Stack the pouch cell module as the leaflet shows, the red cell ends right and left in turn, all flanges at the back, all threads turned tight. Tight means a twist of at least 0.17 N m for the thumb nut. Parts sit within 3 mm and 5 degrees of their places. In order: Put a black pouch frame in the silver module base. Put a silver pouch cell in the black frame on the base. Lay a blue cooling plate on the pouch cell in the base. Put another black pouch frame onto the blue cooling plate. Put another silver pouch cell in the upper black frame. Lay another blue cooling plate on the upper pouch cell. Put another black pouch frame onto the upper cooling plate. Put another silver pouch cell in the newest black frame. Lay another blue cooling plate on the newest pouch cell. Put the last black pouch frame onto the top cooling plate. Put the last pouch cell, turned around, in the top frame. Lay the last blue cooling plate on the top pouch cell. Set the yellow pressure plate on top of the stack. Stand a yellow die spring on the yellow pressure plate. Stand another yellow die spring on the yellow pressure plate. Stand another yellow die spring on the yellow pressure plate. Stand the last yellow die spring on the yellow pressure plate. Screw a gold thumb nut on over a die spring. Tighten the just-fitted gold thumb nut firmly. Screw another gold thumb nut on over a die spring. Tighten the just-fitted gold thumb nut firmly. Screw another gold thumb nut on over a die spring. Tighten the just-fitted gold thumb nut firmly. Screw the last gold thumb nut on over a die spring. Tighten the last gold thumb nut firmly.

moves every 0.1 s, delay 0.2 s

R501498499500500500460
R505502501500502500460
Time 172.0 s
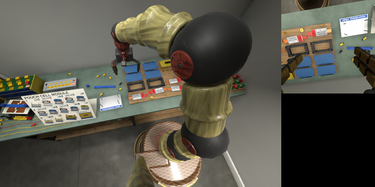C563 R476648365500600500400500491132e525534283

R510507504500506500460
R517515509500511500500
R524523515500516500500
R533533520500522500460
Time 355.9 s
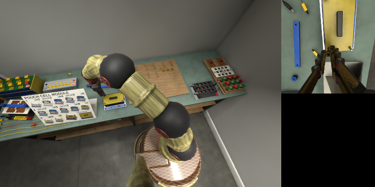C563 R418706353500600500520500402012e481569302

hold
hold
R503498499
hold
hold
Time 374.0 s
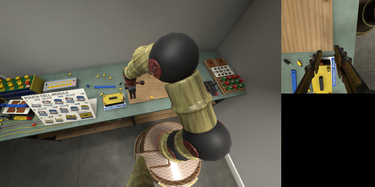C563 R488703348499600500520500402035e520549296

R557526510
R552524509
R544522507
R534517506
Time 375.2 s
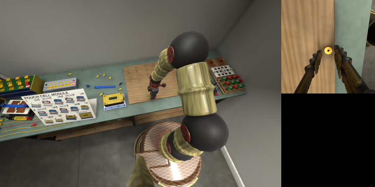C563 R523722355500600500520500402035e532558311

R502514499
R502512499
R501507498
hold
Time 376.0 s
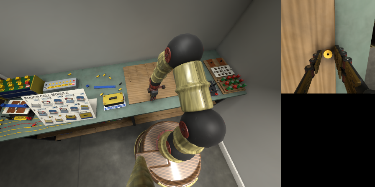C563 R524729355500600500520500402035e531563315

hold
hold
hold
hold
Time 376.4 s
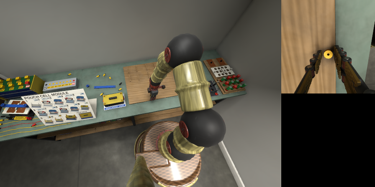C563 R524729355500600500520500402028e531563315

hold
R501498499500500500493
R501498499500500500504
hold
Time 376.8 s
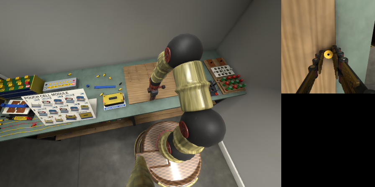C563 R524729355500600500520500402022e531563315

hold
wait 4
R501492499
R500483499
R497473500500498500500
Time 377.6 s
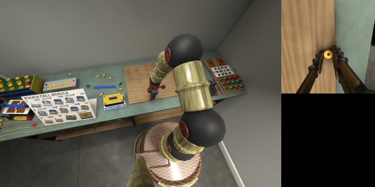C563 R524728354500600500520500402022e531562314

R492467500500494500500
R479468500500484500500
R465472502500475500500
R453475503499467500500
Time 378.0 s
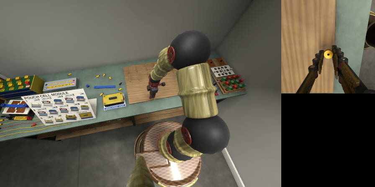C563 R519716355500600501530501405022e530555307

R446474504499461501500
R443474503499458501500
R442475503500458501500
R442478503500458501500
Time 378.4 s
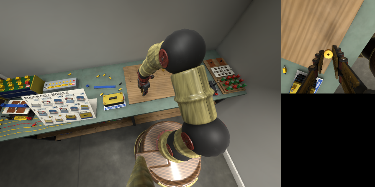C563 R498706357501600500574499433022e522551301

R442482503499458501500
R443488504499458502500
R445494504499460502500
R451498503500464501500
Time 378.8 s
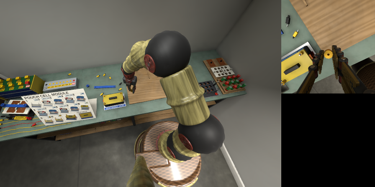C563 R474699359501600500599499488022e512551300

R459502502500470501500
R471509501500479501500
R483515501500487502500
R494517500
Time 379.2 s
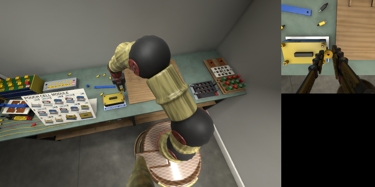C563 R456700360501600500595499531022e503556303

R500514500501498501500
R502507499
hold
hold
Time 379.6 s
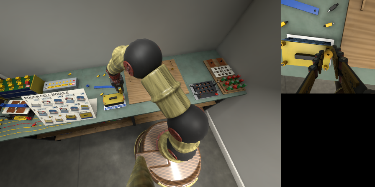C563 R454706360500600500593500536022e500560305

R501498499
hold
R501500500
R500502500
R500503499
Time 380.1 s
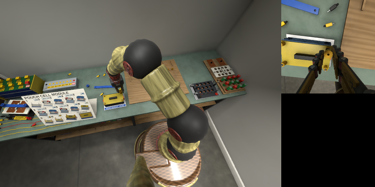C563 R454706360500600500593500536022e500560305

R501503499
R501503499
R501503499
R501503499
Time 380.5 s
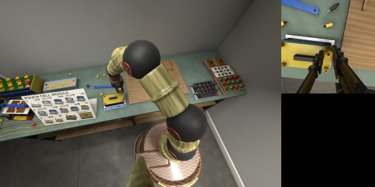C563 R454709360500600500593500536022e499561306

R501502499
hold
hold
R502500499
